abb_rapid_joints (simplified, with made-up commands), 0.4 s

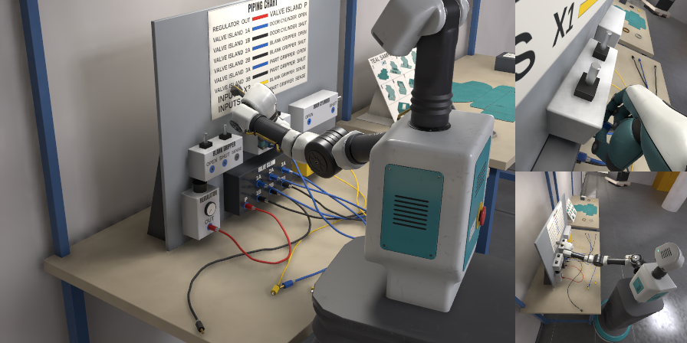R joints 57 26 38 -23 -82 92, 572 -608 206, 25 -7 -97, -29 -96 -1, 1, tips 17 36 105, 18 58 108, 7 46 63, -10 43 56, -22 42 50. Torso joints 414. Base. Camera -238 1096 963, 41 -82 -40, -90 -44 -1
MoveAbsJ [57.5,25.9,37.5,-22.6,-81.5,92.3], v10, fine, tool0;
g_MoveTo 0.5;
Set_thumb [16.8,36.3,105.1];
Set_index [18.3,58.1,107.9];
Set_middle [6.8,45.5,62.6];
Set_ring [-10.1,42.9,55.8];
Set_little [-22.0,41.9,50.5];
Set_torso [414.0];
Set_base [0.0,0.0,0.0];

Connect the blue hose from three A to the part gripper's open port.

MoveAbsJ [55.7,26.1,41.1,-21.8,-83.4,91.7], v40, fine, tool0;
g_MoveTo 0.0;
Set_thumb [21.2,59.0,90.0];
Set_index [24.4,34.5,90.9];
Set_middle [6.8,45.5,62.7];
Set_ring [-10.2,42.8,55.6];
Set_little [-21.6,41.8,50.5];
